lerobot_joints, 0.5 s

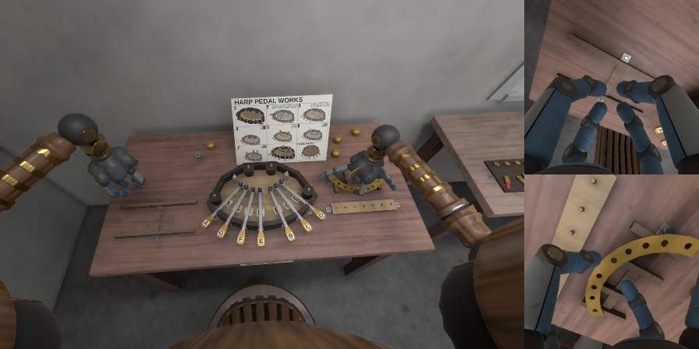R joints 80 46 -96 98 47 -93 35, 565 -431 62, -4 1 -100, 96 -26 -4, 45, tips 0 -33 179, 145 0 158, 0 32 179, -146 0 158. L joints 80 65 -100 114 -117 92 18, 552 422 197, 0 0 -100, 96 -29 0, 27, tips 0 23 179, 23 0 179, 0 -23 178, -24 0 179. Torso joints 525. Base. Head -4 58. Camera 104 -5 934, 52 -4 -85, -8 -100 0
{"right_j1.pos": 80.2, "right_j2.pos": 46.1, "right_j3.pos": -96.4, "right_j4.pos": 97.9, "right_j5.pos": 47.2, "right_j6.pos": -92.7, "right_j7.pos": 35.0, "right_grip.pos": 23, "right_thumb_x.pos": 0.0, "right_thumb_y.pos": -33.0, "right_thumb_z.pos": 178.7, "right_index_x.pos": 145.5, "right_index_y.pos": -0.1, "right_index_z.pos": 157.8, "right_middle_x.pos": -0.2, "right_middle_y.pos": 32.0, "right_middle_z.pos": 178.6, "right_ring_x.pos": -145.5, "right_ring_y.pos": 0.0, "right_ring_z.pos": 157.7, "left_j1.pos": 80.0, "left_j2.pos": 65.3, "left_j3.pos": -99.7, "left_j4.pos": 113.8, "left_j5.pos": -116.6, "left_j6.pos": 91.5, "left_j7.pos": 18.5, "left_grip.pos": 14, "left_thumb_x.pos": 0.0, "left_thumb_y.pos": 23.5, "left_thumb_z.pos": 178.6, "left_index_x.pos": 23.3, "left_index_y.pos": 0.0, "left_index_z.pos": 178.8, "left_middle_x.pos": 0.1, "left_middle_y.pos": -23.2, "left_middle_z.pos": 178.4, "left_ring_x.pos": -23.8, "left_ring_y.pos": 0.4, "left_ring_z.pos": 178.7, "t1.pos": 524.6, "forward.pos": 0.0, "left.pos": 0.0, "turn_left.pos": 0.0, "pan.pos": -4.4, "tilt.pos": 58.1}

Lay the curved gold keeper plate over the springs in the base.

{"right_j1.pos": 80.3, "right_j2.pos": 45.6, "right_j3.pos": -96.5, "right_j4.pos": 97.4, "right_j5.pos": 46.9, "right_j6.pos": -92.3, "right_j7.pos": 35.2, "right_grip.pos": 23, "right_thumb_x.pos": 0.0, "right_thumb_y.pos": -32.9, "right_thumb_z.pos": 178.7, "right_index_x.pos": 145.9, "right_index_y.pos": -0.1, "right_index_z.pos": 157.9, "right_middle_x.pos": -0.2, "right_middle_y.pos": 32.4, "right_middle_z.pos": 178.7, "right_ring_x.pos": -146.3, "right_ring_y.pos": 0.0, "right_ring_z.pos": 156.9, "left_j1.pos": 80.0, "left_j2.pos": 65.3, "left_j3.pos": -99.7, "left_j4.pos": 113.8, "left_j5.pos": -116.6, "left_j6.pos": 91.5, "left_j7.pos": 18.5, "left_grip.pos": 14, "left_thumb_x.pos": 0.0, "left_thumb_y.pos": 22.9, "left_thumb_z.pos": 178.1, "left_index_x.pos": 22.9, "left_index_y.pos": -0.3, "left_index_z.pos": 178.2, "left_middle_x.pos": 0.0, "left_middle_y.pos": -23.5, "left_middle_z.pos": 178.6, "left_ring_x.pos": -23.3, "left_ring_y.pos": 0.3, "left_ring_z.pos": 178.8, "t1.pos": 524.5, "forward.pos": 0.0, "left.pos": 0.0, "turn_left.pos": 0.0, "pan.pos": -4.4, "tilt.pos": 58.1}
